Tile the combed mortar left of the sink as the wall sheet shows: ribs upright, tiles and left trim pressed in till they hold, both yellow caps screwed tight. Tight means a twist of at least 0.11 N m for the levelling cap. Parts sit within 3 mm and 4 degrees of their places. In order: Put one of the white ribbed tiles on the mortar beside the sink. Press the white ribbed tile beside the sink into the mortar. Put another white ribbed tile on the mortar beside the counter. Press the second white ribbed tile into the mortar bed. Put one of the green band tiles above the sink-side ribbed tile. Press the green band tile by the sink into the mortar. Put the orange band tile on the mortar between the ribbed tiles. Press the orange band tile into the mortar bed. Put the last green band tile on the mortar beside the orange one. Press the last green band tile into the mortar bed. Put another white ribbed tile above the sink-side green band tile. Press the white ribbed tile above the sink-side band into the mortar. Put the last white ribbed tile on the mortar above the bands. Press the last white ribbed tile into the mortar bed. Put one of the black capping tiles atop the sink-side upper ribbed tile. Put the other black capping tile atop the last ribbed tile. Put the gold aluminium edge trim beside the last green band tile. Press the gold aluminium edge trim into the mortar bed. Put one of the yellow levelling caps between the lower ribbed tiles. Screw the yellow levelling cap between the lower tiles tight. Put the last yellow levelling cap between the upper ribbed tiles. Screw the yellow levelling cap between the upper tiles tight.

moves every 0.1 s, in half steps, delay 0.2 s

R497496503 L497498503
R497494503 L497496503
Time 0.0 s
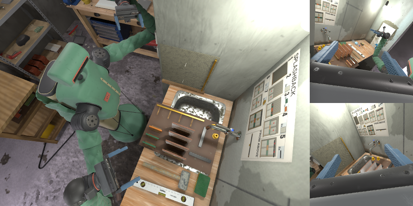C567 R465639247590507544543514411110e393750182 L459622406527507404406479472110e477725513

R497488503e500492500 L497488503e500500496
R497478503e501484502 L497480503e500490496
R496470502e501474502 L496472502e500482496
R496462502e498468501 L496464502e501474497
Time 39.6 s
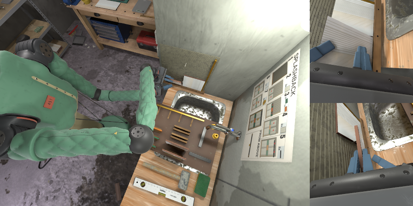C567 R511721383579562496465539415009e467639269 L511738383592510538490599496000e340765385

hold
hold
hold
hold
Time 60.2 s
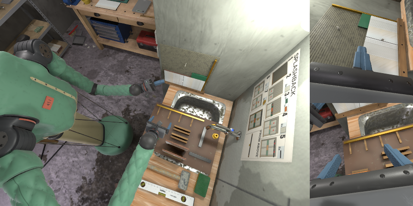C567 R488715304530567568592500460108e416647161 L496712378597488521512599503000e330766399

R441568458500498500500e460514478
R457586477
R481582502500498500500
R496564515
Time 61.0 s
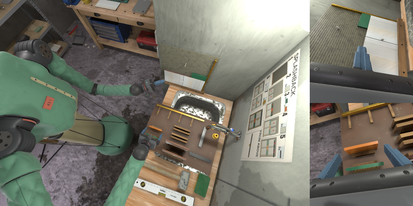C567 R474740294529567569592500462108e403655153 L497712378597488521512599503000e331766399

hold
hold
R502498504
L499500503
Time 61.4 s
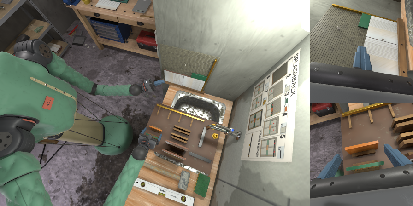C567 R473740293529567569592500462108e402655153 L496712378597488521512599503000e330766399

L499498503
hold
hold
hold
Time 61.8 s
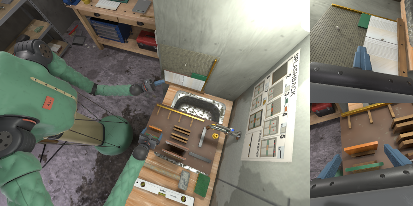C567 R474740294529567569592500462108e403655154 L497712378597488521512599503000e331766399

R502524514
R505548528501500502500
R506550530e534530529
R506540524e528524525
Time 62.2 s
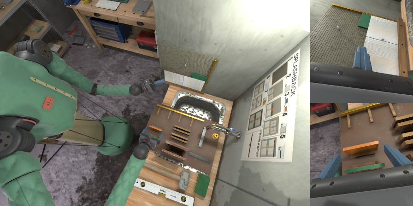C567 R474744295528567569592500462108e404657155 L496712378597488521512599503000e331766399

R499522513e518514516
hold
R496496502
hold
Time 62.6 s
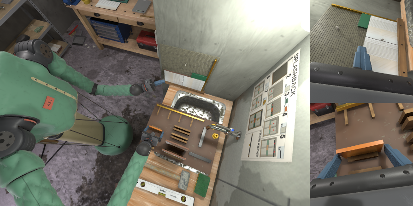C567 R476752299528567569592501462108e408662159 L497712378597488521512599503000e331766399

R497498503500500500482
hold
hold
hold
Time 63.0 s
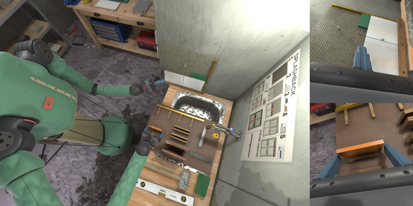C567 R476752299528567569592501462108e409663159 L497712378597488521512599503000e331766399

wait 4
R496496502
hold
R494496502
hold
hold
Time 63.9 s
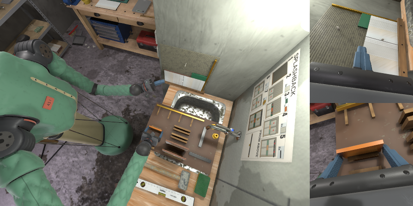C567 R476752299528567569592501462099e408662159 L497712378597488521512599503000e331766399

R498460501
R499424503499500498500
R502406519
R508406540e527472512
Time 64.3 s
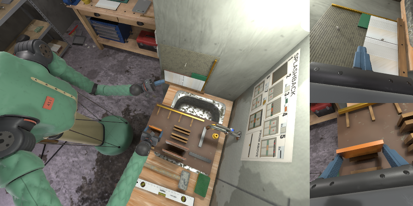C567 R476746299528567569592501462099e408661158 L497712378597488521512599503000e331766399

R523418560e551478533
R536436574498500501500
R546450583500502500500
R551456585500504500500
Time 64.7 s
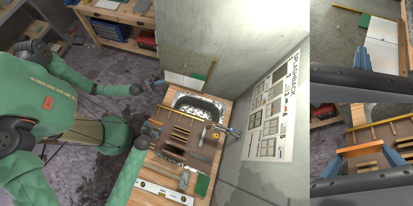C567 R480728308528567569592500462099e412655160 L496712378597488522512599503000e331766399

R553460584e574504571
R556462585499504498500e573502573
R555466583e570500577
R553468584501504497500e567498580
